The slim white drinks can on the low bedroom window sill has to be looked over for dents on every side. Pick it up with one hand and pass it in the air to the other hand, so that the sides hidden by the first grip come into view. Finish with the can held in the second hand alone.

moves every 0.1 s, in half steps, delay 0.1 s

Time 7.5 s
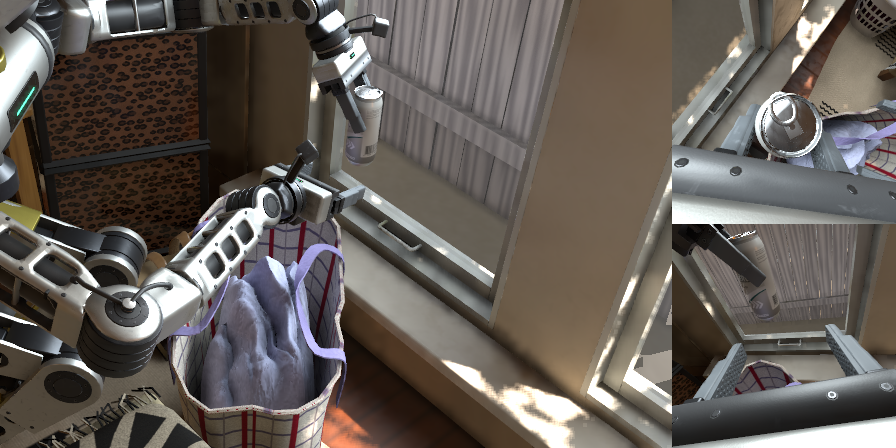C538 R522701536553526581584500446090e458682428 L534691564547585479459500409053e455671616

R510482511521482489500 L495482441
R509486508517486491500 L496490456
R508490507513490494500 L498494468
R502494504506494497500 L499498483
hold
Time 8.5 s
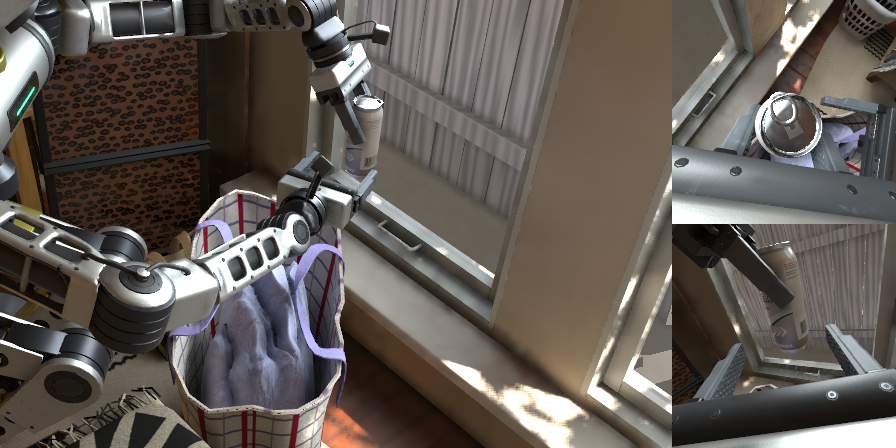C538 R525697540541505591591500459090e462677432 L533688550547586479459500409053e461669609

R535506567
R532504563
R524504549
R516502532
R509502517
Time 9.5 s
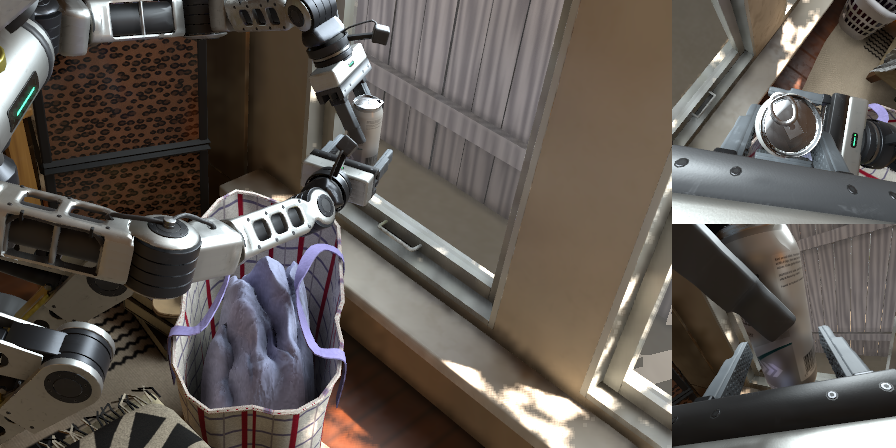C538 R534698556541505591591500459061e467675453 L533688550547586479459500409053e461669609

R497498501500500500460
R497498501500500500490
R499500502500500500490
R499500502500500500490
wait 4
L501500498499500497521
hold
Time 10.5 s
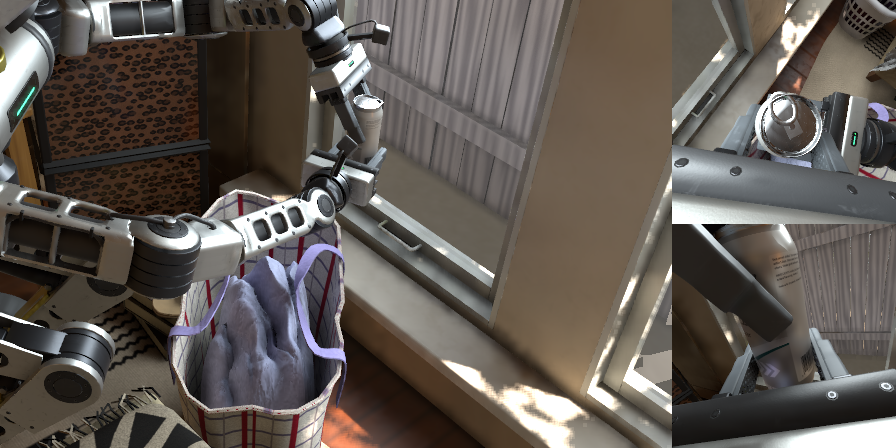C538 R534698556541505591591500459053e467675453 L533688550547586479459500409053e461669609

hold
hold
L494492503
L483478509
L468462516498500496508
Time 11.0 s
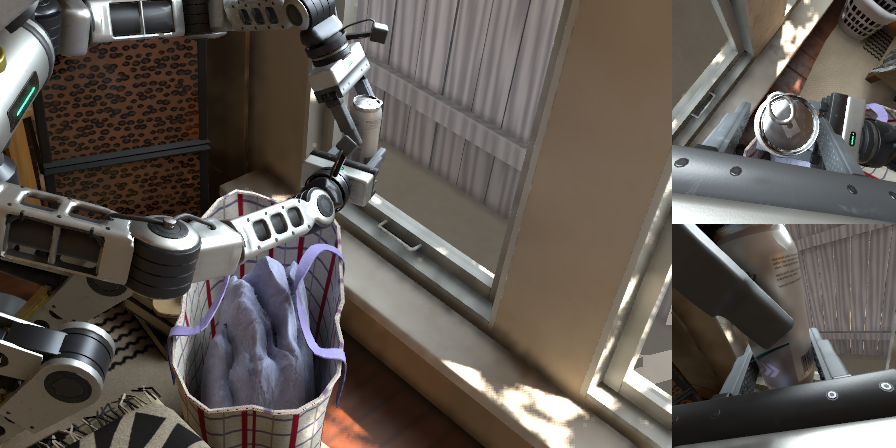C538 R534699556541505591591500459053e466675453 L532686550548585478459500409074e460669609

L450454522496500491500
L437452528495500485518
L431456531493500484500
L433464530492500486510e441492560
L444472525494500490500
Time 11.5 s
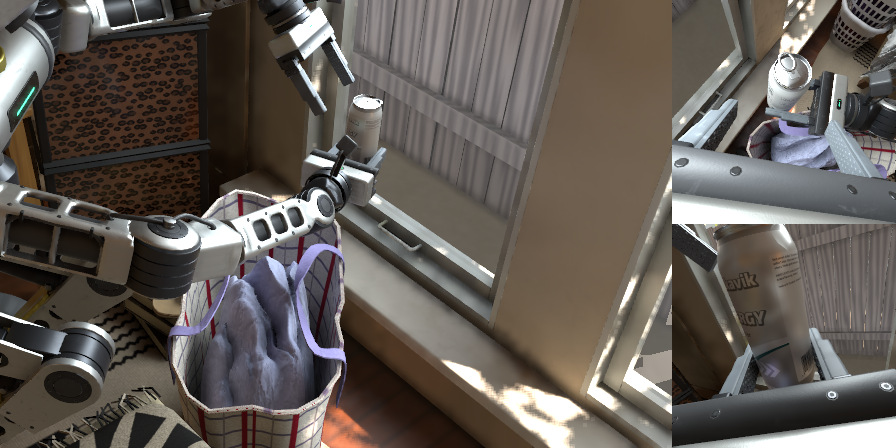C538 R534699556541505591591500459053e466675453 L517675557557578475459500409110e451668620

L462484517497500494500
hold
L497500501
hold
hold
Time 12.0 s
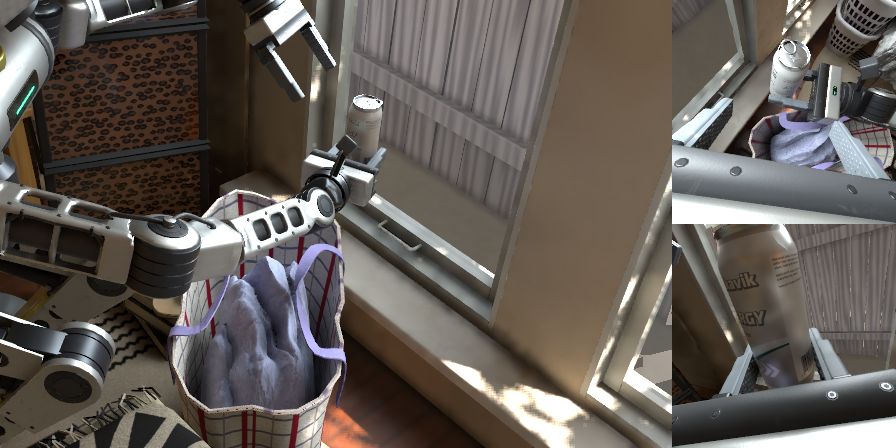C538 R534699556541505591591500459053e466675453 L511672560560575473459500409110e444666627

hold
hold
hold
hold
hold
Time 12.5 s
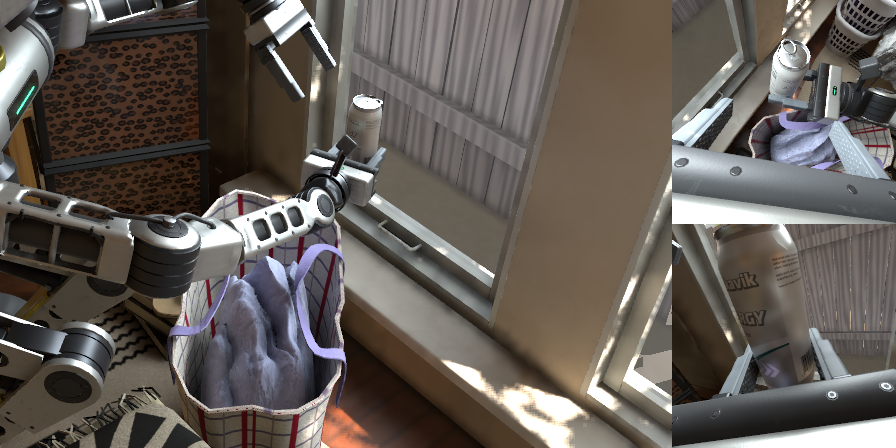C538 R534699556541505591591500459053e466675453 L511672560560575473459500409110e444666627

done
